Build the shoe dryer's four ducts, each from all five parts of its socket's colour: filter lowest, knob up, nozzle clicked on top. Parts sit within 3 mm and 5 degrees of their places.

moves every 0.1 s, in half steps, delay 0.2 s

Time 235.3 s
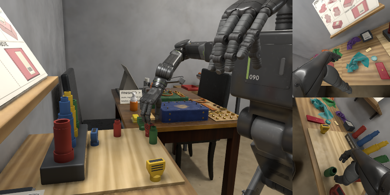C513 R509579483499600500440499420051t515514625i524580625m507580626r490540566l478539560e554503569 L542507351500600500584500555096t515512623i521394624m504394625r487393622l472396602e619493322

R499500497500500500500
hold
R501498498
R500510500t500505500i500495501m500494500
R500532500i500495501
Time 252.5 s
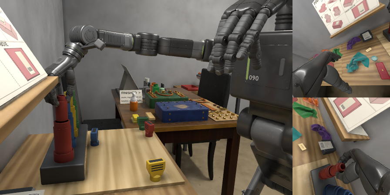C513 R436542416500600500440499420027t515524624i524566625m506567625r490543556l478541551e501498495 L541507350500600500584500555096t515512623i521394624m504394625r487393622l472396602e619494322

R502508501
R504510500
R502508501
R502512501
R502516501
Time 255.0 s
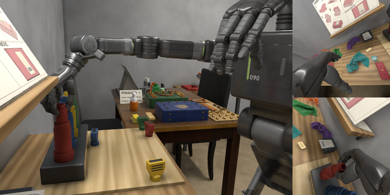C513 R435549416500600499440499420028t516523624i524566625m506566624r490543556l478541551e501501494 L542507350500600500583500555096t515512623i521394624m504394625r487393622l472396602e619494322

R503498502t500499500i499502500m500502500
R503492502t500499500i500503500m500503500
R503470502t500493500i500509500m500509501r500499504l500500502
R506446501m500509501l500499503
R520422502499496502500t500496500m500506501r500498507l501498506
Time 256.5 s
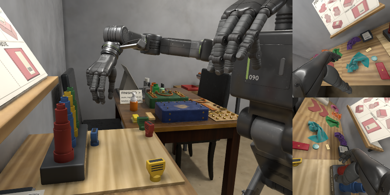C513 R474543426499600500472500404046t516516624i523577625m506577625r490541566l478539559e507498522 L541507350500600500584500555096t515512623i521394624m504394625r487393622l472396602e619493322

R587574480500460500500
R580580471500460500500
R576584466500460500500
R573584464500460500500e486530461
R570582465498460499500
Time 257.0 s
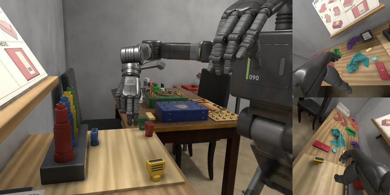C513 R495562421499600500506500400046t516516624i523577625m506577625r490541566l478539559e506506521 L541507350500600500584500555096t515512623i521394624m504394625r487393622l472396602e619494322

R565578469498464499500
R555572475500470500500
R538558483500480500500
R520542491500490500500
R508522498500496500500
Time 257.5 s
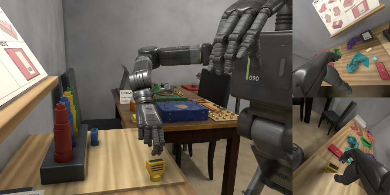C513 R509581414500600500533500406046t516516624i523577625m506577625r490541566l478539559e504514511 L541507350500600500584500555096t515512623i521394624m504394625r487393622l472396602e619494322

hold
hold
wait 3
R500496500
hold
hold
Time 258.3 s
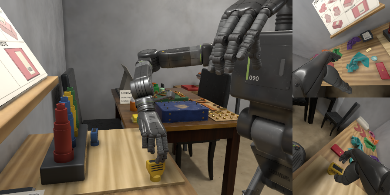C513 R510584414500600500535500406046t516516624i523577625m506577625r490541566l478539559e504516510 L541507350500600500584500555096t515512623i521394624m504394625r487393622l472396602e619494322

hold
R502500501t499505500i500495500m500495500
R502502501
R502514501t500505500i500495500m500495500
R500524500t500504500i500495500m500495500
R502526501t500504500i500495500m500495500
R502520501t500504500i500495500m500495500
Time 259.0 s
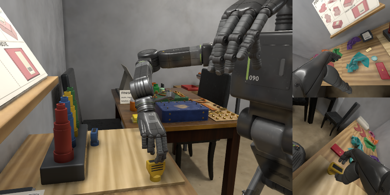C513 R510585414500600500535500406036t515521624i523572625m506572625r490541566l478539559e504517510 L541507350500600500584500555096t515512623i521394624m504394625r487393622l472396602e619494322

R502510501t500505500i500495500m500495500
Rt500505500i500495500m500495500
Rt500505500i500495500m500495500
Rt500501500i500499500m500499500
Rt501515496i499493498m500494497r500500498l501500499
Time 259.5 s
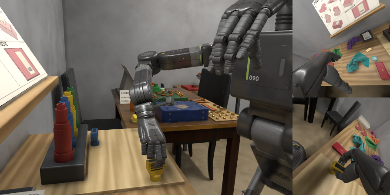C513 R510589414500600500535500406024t515526625i524565626m506565626r490541566l478539559e504519509 L541507350500600500584500555096t515512623i521394624m504394625r487393622l472396602e619494322

Rt503530489i498486495m499487494r500500497l501500497
Rt505539482i497481492m499482491
R495490504500504500500r500500497
R483472513500510500500t504537483i497479492m499481491r500500497l500500498
R463454522500520500500l500500498e503468530
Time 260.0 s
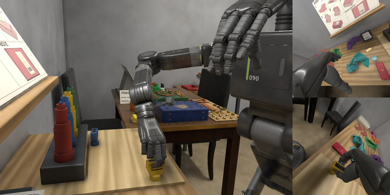C513 R510589414500600500535500406020t515529624i523564625m506564625r490541563l479540557e504519510 L541507350500600500584500555096t515512623i521394624m504394625r487393622l472396602e619494322

R448442532500530500500r500500497l501501498
R438440537500538500500r500500497l501501498
R434440540500540500500
R431438540500540500500r500501497l500500498
R430438542500540500500
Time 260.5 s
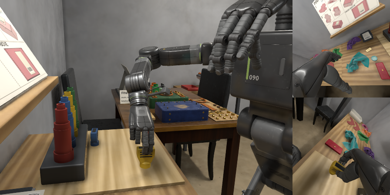C513 R498578420500600500513500401020t515529624i522564625m506564625r491541559l479540553e506511519 L541507350500600500584500555096t515512623i521394624m504394625r487393622l472396602e619494322

R432440543500540500500
R434440540500540500500r499501499l500501499
R434440540502540501500
R434440540502540501500e509472520
R433440542501540503500
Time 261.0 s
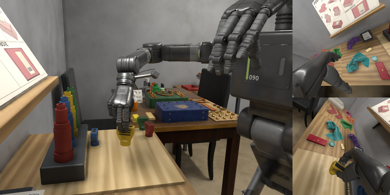C513 R481563430501600500478500402020t515529624i522564625m506564625r490542557l479541552e509505528 L541507350500600500584500555096t515512623i521394624m504394625r487393622l472396602e619494322

R434440540499540502500
R434440540500540500500
R432438539500540500500
R434440540502538501500
R434440540502540501500
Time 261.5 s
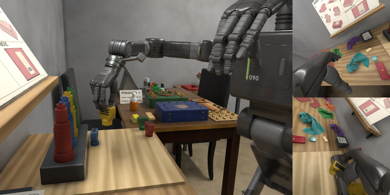C513 R464549440500600500446500416020t515529624i522564625m506564625r490542557l479541551e511500531 L541507350500600500584500555096t515512623i521394624m504394625r487393622l472396602e619494322

R434440540500540500500
R435440538500540500500e495476485
R434438540501540503500e494470483
R434438540501540503500t503536483r500501499
R434440540502540501500
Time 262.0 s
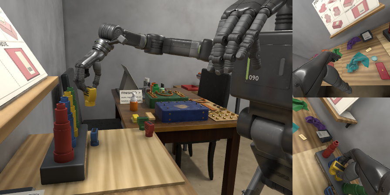C513 R446535450501600500421500438020t515529624i522564625m506564625r490542557l479541551e510495529 L541507351500600500584500555096t515512623i521394624m504394625r487393622l472396602e619493322

R434442540500540500500
R439456536502538501500
R443484533502534501500
R457510525502526501500
R476526516499514502500
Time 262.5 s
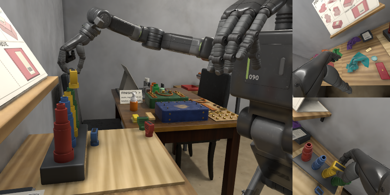C513 R429522460500600500405500468019t515529624i522564625m506564625r490543556l479541551e507490521 L541507350500600500583500555096t515512623i521394624m504394625r487393622l472396602e619493322

R494524506499506502500
hold
hold
R504496498
hold
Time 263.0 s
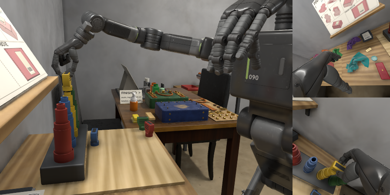C513 R425527463500600500403500477019t515529624i522564625m506564625r490543556l479541551e507492520 L541507351500600500584500555096t515512623i521394624m504394625r487393622l472396602e620493322

hold
hold
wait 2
R505496499
hold
hold
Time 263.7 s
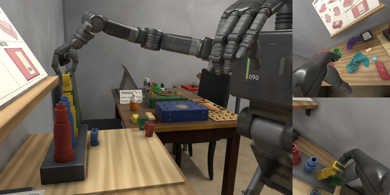C513 R425527462500600500403500477019t515529624i522564625m506564625r490543556l479541551e507492520 L541507350500600500583500555096t515512623i521394624m504394625r487393622l472396602e620493322

hold
R503498499t502536484
R501498498500502500500
R501502498500504500500
R504504498
R504508500
